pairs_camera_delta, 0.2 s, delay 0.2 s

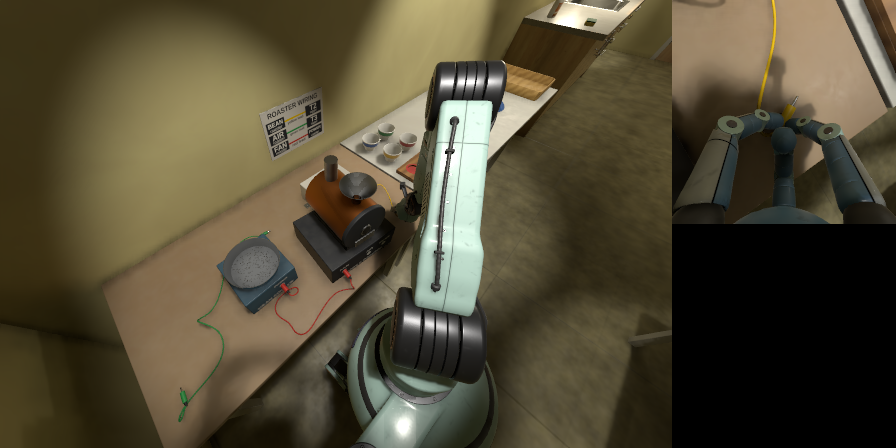R 269 -42 943, 4 9 99, 97 24 -7, 10, tips 0 -9 141, 0 9 143, 18 -10 95. Base. Camera 772, 0 -58 -82

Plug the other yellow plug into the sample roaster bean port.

position x=+0 y=-8 z=-11 grip=-10 thumb thumb_x=+0 thumb_y=+12 thumb_z=-7 index index_x=-5 index_y=-16 index_z=-7 middle middle_x=+0 middle_y=+0 middle_z=+0 | base forward=+0 left=+0 turn_left=+0.0
